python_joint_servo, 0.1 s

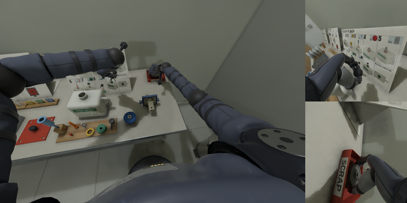R joints 51 16 -35 45 43 -38 -59, 780 -230 830, 48 -34 -81, 58 82 0, 70, tips 14 3 124, 24 88 125, 6 89 125, -10 44 56, -22 42 51. L joints 97 15 -106 83 57 -91 129, 649 86 1002, 23 -5 -97, -58 -81 -10, 24, tips 15 -27 124, 24 -66 125, 6 -66 125, -10 -43 56, -22 -41 51. Torso joints 715. Base. Head -16 55. Camera 120 -20 1416, 55 -16 -82, -27 -96 0
right.servo_j([0.895, 0.280, -0.617, 0.784, 0.752, -0.657, -1.030])
right.gripper.move(0.070)
right.move_thumb(0.014, 0.003, 0.124)
right.move_index(0.024, 0.088, 0.125)
right.move_middle(0.006, 0.089, 0.125)
right.move_ring(-0.010, 0.044, 0.056)
right.move_little(-0.022, 0.042, 0.051)
left.servo_j([1.692, 0.258, -1.858, 1.454, 0.987, -1.586, 2.257])
left.gripper.move(0.024)
left.move_thumb(0.015, -0.027, 0.124)
left.move_index(0.024, -0.066, 0.125)
left.move_middle(0.006, -0.066, 0.125)
left.move_ring(-0.010, -0.043, 0.056)
left.move_little(-0.022, -0.041, 0.051)
torso.move(0.715)
base.move(0.000, 0.000, 0.000)
head.move(-0.276, 0.961)

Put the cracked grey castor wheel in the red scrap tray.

right.servo_j([0.895, 0.281, -0.617, 0.785, 0.751, -0.658, -1.030])
right.gripper.move(0.073)
right.move_thumb(0.014, 0.001, 0.124)
right.move_index(0.024, 0.090, 0.125)
right.move_middle(0.006, 0.091, 0.125)
right.move_ring(-0.010, 0.043, 0.056)
left.gripper.move(0.009)
left.move_thumb(0.017, -0.043, 0.119)
left.move_index(0.023, -0.057, 0.123)
left.move_middle(0.006, -0.059, 0.123)
left.move_little(-0.021, -0.041, 0.052)
